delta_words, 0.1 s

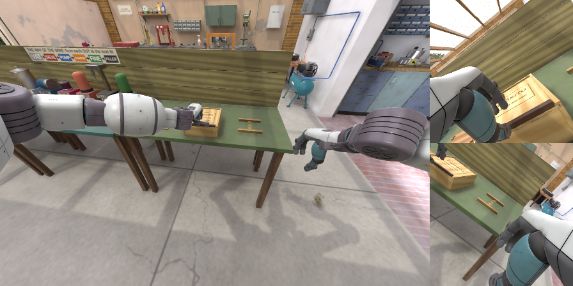R 327 378 370, 0 99 10, 4 -10 99, 54, tips 21 21 153, 34 95 155, 9 96 154. L -98 430 731, 2 86 51, -7 51 -86, 29, tips 21 -33 154, 34 -82 154, 9 -82 155. Base. Camera 556, 0 64 77, 100 0 0

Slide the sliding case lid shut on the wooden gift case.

R near 1 open 1t500499500i500500500m500500500 L left 27 up 26 near 21 tipaway 0 open 1t500501500i500500500m500500500 B500500500
